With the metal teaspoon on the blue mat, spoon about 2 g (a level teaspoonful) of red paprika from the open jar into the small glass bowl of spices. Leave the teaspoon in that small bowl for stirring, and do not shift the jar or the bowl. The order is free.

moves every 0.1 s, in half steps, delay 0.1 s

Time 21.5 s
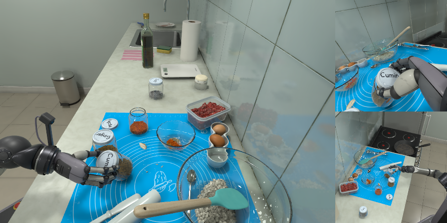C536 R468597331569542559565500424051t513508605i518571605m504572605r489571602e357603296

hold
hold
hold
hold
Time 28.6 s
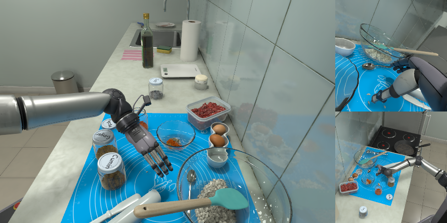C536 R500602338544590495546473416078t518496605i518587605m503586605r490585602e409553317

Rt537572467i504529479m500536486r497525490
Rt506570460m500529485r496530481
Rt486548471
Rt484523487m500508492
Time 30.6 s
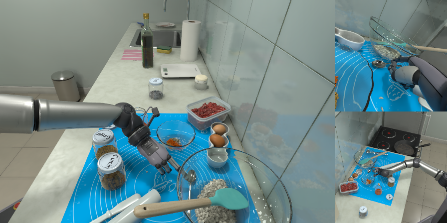C536 R508613338542591500551476418000t527565580i524592601m504534554r492532550e412555324

hold
hold
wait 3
R496498500
hold
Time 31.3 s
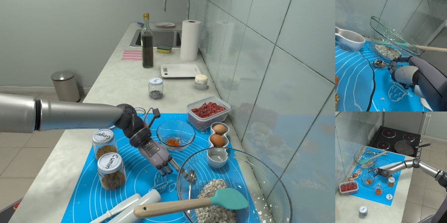C536 R508613338543591500551476418000t527565580i524592601m504534554r492532550e413555325

hold
R498498500
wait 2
R512508499496502498500
R526516499494502497500
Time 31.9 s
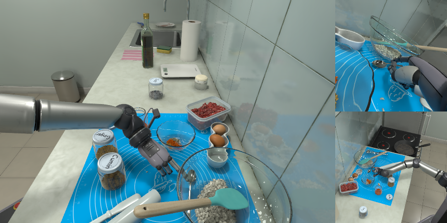C536 R508613337543590500551476418000t527565580i524592601m504534554r492532550e413555325

R531520498494502497500
R527516497
R517514494498500498500
R509512493
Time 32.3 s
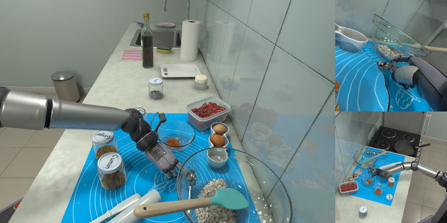C536 R513616337543590497550473418000t527565580i524592602m504534554r492532550e415557332

R501512492i500499501
R497510494
R490508497i500501500
R482504500i500501500
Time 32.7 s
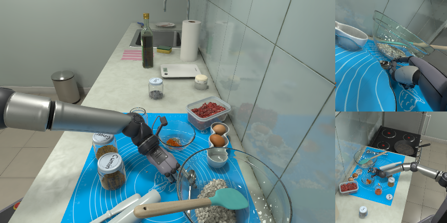C536 R514619335544590497550472418000t527565580i524591602m504534554r492532550e415559334

R473498505
R469496508500500502500
R466494514499496506500
R465494520499492512500
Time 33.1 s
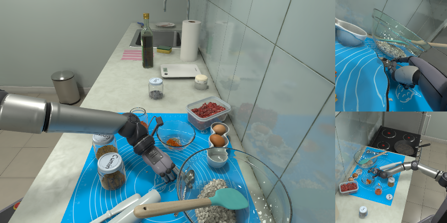C536 R510619336544590496550472418000t527565580i524593602m504534554r492532550e414558330

R466494528498490516500
R468492532498490516500
R474492535500490516500
R476492533500490516500
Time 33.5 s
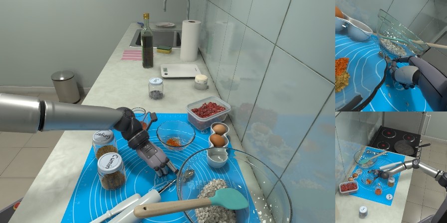C536 R505618341537593498557476421000t527565580i524593602m504534554r492532550e413556327

R480492532498490514500
R484492528499492512500
R492488519
R497482506
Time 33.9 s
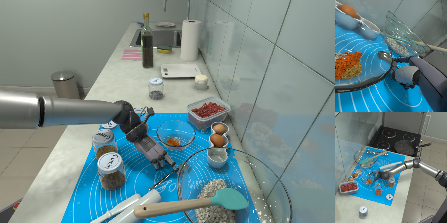C536 R502618345529596499562480424000t527565580i524593602m504534554r492532550e413554326

R499466494
R496452485500498502500
R489448471503488504500
R483450454507476509500
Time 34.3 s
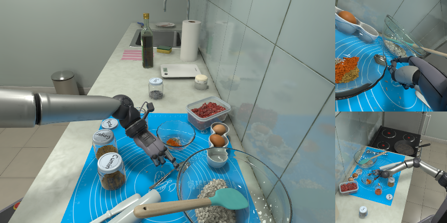C536 R502612345528596500563481425000t527565580i524593602m504534554r492532550e413553325

R479454439511468511500
R478454435510464513500
R478456435510464513500
R479458439510466513500
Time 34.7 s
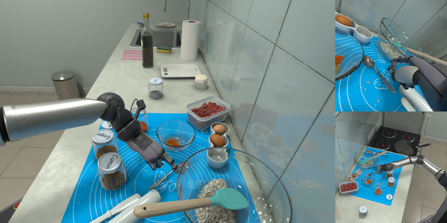C536 R499605336521597509576489436000t527565580i524593602m504534554r492532550e406555311

R485470456509476509500
R491482475505486505500
hold
R498498500
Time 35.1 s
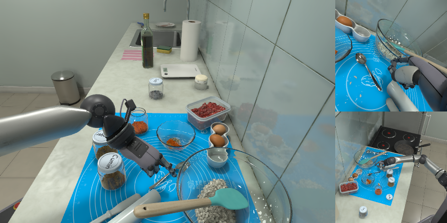C536 R496600329515598516584496447000t527565580i524593602m504534554r492532550e400559303

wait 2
Rt500499501i499500500
Rt499487514i496499501m500500501
Rt495464524i492498501m501501504r500501502
Rt491441524i492497501m501502506r500501504
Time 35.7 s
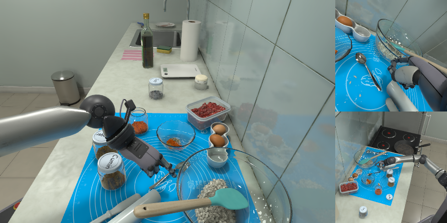C536 R496600329514598516585496447000t527564582i523593602m504534554r492532550e400559303

Rt488437513i493497501m501501505r500502505
Rt489453502i496498501m500502506
Rt492474496i497499500r500501503
hold
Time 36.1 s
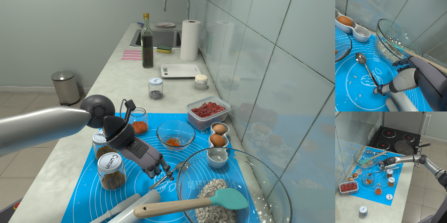C536 R496600329514598516585496447050t516500606i514590604m505535560r492533554e400559303

Ri499499500r500500501
R500500502498502502500t500507500i500494501
R502506502496508503500t500513496i500489494
R503512504493512505500t500516489i500489491
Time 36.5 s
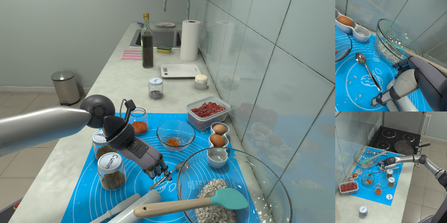C536 R496600329514598516584496447057t512491603i513585605m505536563r492534556e400559303

R503516504493514507500t500513487i500492488
R505516505493516509500t500510490i500493489
R505516505493516507500t501511495i501490494
R505516505493516507500t501511499i501489497
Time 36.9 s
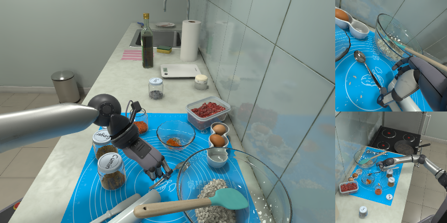C536 R497603329511599512580498441032t513509592i513571595m505536563r492534556e403557307

R505516505493516507500t501511499i501491499
R503518504493516509500t501507500
R503516504493516509500i501495500
R503516504493516509500t500497499i501495498m500500499r500500499
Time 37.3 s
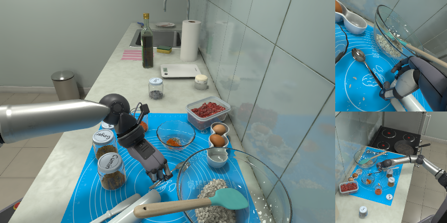C536 R498606329508599507575499434014t514521590i514560592m505536563r492534556e407554313

R505516505493516507500t499495500i500497500r500501500
R505516505493516507500t500501500r500501500
R505516505493516507500r500500501
R503514504493512507500
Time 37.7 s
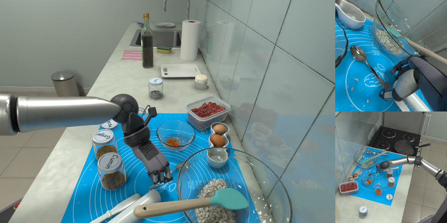C536 R499609330503600503569500427015t514519590i514556591m505536562r492534555e411552320

R500508504496508503500t501507497i502492496m500500499r500500498
R498502502t500501500i500500499m500500501r500500499
Ri500501500
Rt500497501i499504502
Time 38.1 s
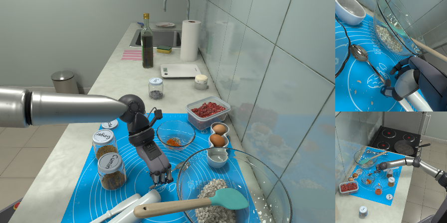C536 R500611330500600500564500423006t515526589i515552589m505536561r492534555e413552325

R498498500r500500501
hold
hold
R498512502
R498524502
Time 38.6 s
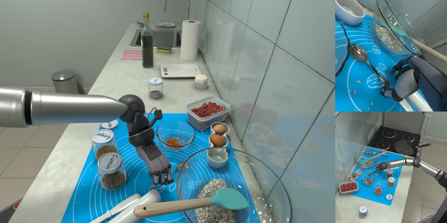C536 R500611330501600500564500423011t515523590i515555591m505536563r492534556e413552325

R498530500
R500526500
R498520500
R498514502
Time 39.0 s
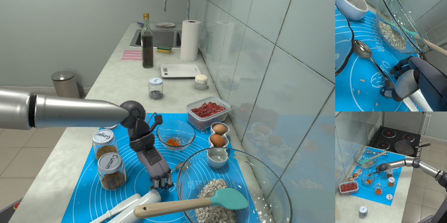C536 R500616330500600500564500423011t515523590i515555591m505536563r492534556e413553327

R498508502500498500500
hold
hold
hold
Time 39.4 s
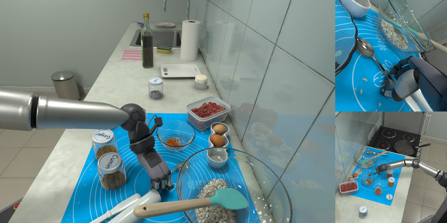C536 R500618330500600500565500424011t515523590i515555591m505536563r492534556e413554327

Rt500504500i500496500
Rt500505500i500495500
hold
Ri501495500
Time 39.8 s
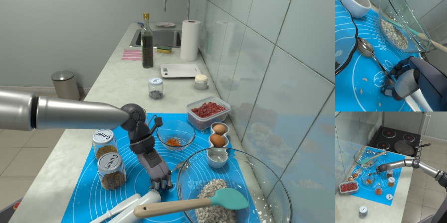C536 R500618330500600500565500424006t515526590i515552592m505536563r492534556e413554327

Ri501495500
Rt500501500i501495500
Rt500502500i500495500
Rt500503500i500495500
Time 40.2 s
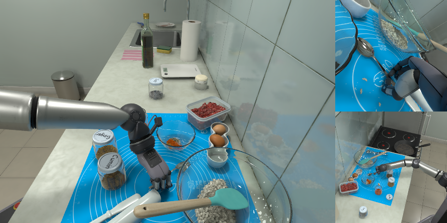C536 R500618330500600500565500424001t515528590i516547592m505536563r492534556e413554327

Rt500499500i500499500
Rt500503499i500497498m500500499r500500499
Rt500505498i501495497m500500497r500500497
R498492502
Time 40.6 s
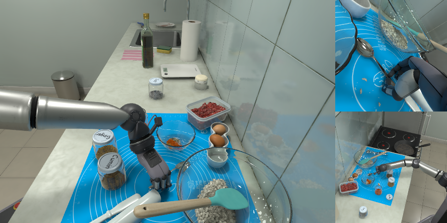C536 R500618330500600500565500424000t514529590i516545592m505536562r492534555e413554327

R500484502m500500497
R500478504t501504498m500500497r500500498
R502474504r500500498
R502474504m500500497r500500498
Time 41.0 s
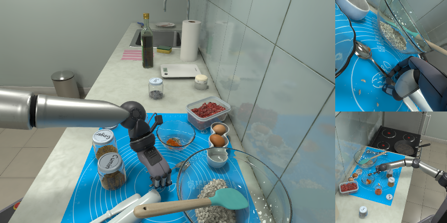C536 R500615330500600500565500424000t514529591i516544591m505536558r492534552e413554327

R502474504
R500480504m500500498r500500498
hold
hold
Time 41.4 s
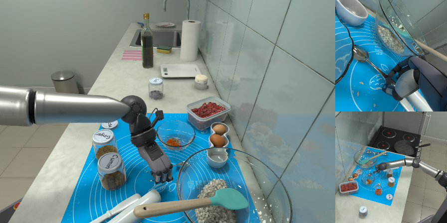C536 R501612331500600500565500424000t514529591i516543591m505536556r492534550e413552327

Ri500498500m500501499r500501499
hold
hold
hold
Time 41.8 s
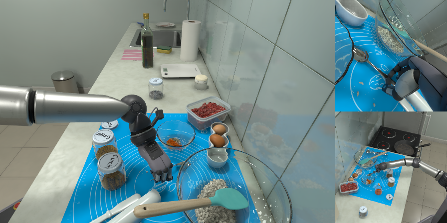C536 R501612331500600500565500424000t514529591i516543591m505537555r492535549e413552327

R498494500t501507496i501496498
R496486500t501510494i501494496m500500501
R490468499t502512494i502492496r500500501
R482450500
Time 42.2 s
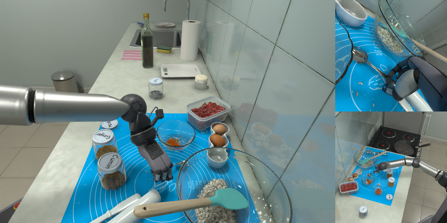C536 R501611331500600500565500424000t514529591i516543590m505537555r492535549e413552327

R476436499t502513493m500500501
R472432499t502514492i502492496
R472430499t502515491
R474434499
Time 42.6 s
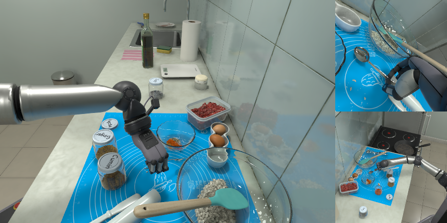C536 R498601331501600500565500424000t514529592i516541590m506537556r492535550e411549322

R482452500t502515490i502492496
R488472501t502515489
Rt502516489i502491495
Rt502517488i502489494m500500499
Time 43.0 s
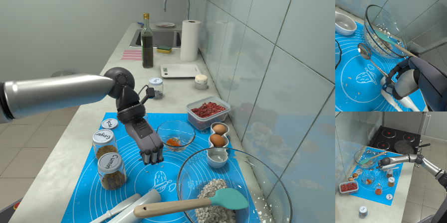C536 R495594331501600500565500424000t515531591i516541590m506537556r492535550e409548318

hold
Rt503518488i503487493r500500499
hold
Rt503519486i503487491
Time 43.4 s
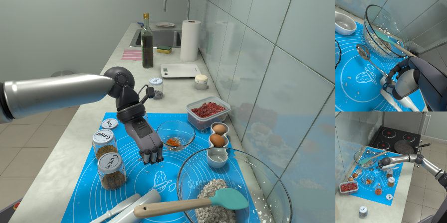C536 R495594331500600500565500424000t514531591i516541591m506537555r492535549e409548318

hold
Rt503520485i503486490m500500499r500501499
hold
Rt504521484i504485489
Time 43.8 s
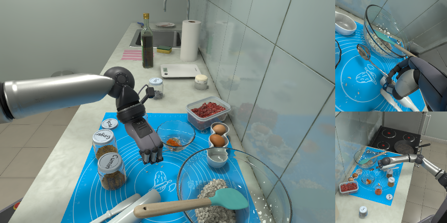C536 R495594331500600500565500424000t514532591i516541591m506537555r492536548e409548318

hold
Rt504522483i504484488m500501499
Rt504522482r500500499
Rt504523481i504483487
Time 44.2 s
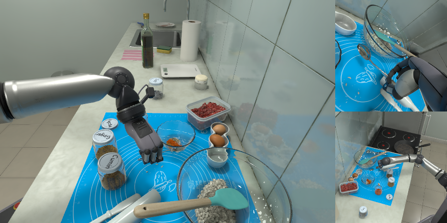C536 R495594331500600500565500424000t514532591i516541591m506538554r492536548e409548318

hold
hold
hold
hold
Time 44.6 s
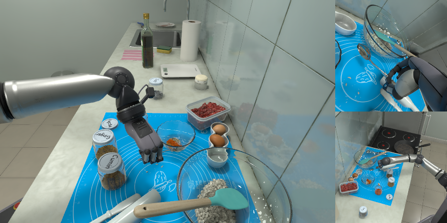C536 R495594331500600500565500424000t514532591i516541591m506538553r492536547e409548318

R489494509508512503500
R482492514517526506500
R475488521525534509500
R471488523527538509500
R471488525527538511500
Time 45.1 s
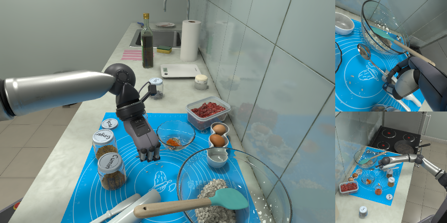C536 R493593333498600507556507418000t514532591i516541591m506538553r492536547e409547319

R471486527527538511500
R472486529527540511500
R472486529527540509500
R474484531529538510500
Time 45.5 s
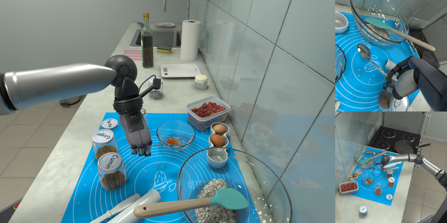C536 R489591337496597523537523410000t514532591i516541591m506538553r492536547e410546321

R474484533529538510500
R474484535529538512500
R473484537527538511500
R473484537527538509500
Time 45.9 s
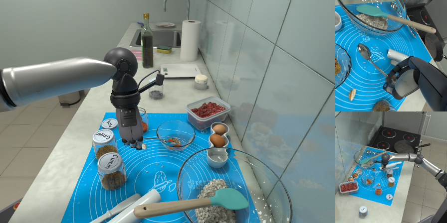C536 R485589343498592540515539409000t514532591i516541591m506538553r492536547e410545321

R475484539527538509500
R475482539529540510500
R477482542529540512500
R477482542529538512500t504523480i504484488m500500499
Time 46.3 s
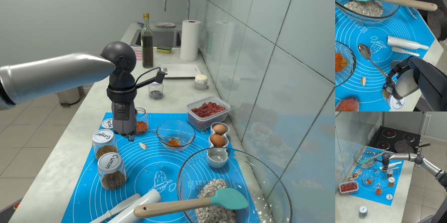C536 R482587350504585553493553416000t514532591i516541591m506538553r492536547e410545321

R477484542527538511500
R479484542527538509500
R479484544527538509500
R480482546529538510500
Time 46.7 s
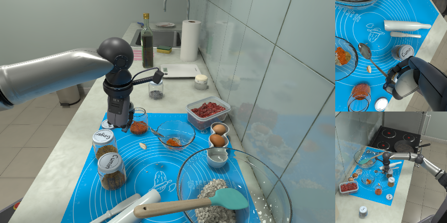C536 R479584357512576564472565429000t514532591i516541591m506538552r492536547e409546319

R480482546529538512500
R482482546529538512500
R482482546527538509500
R485484544527538509500
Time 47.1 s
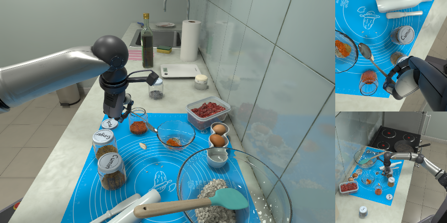C536 R476581365523566572455573448000t515532591i516541591m506538552r492536547e408547317

R485482544527538509500
R486482547529538510500
R486484547529538510500
R488484547529538512500
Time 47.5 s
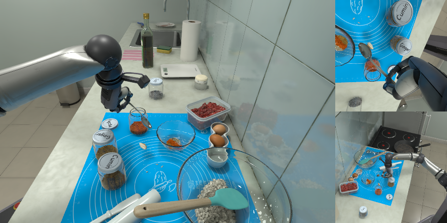C536 R475578372536556575442576471000t515532591i516541591m506538552r492536547e407548314

R489484545529538512500
R491484545529538512500
R491484543527538509500
R493484543527538509500
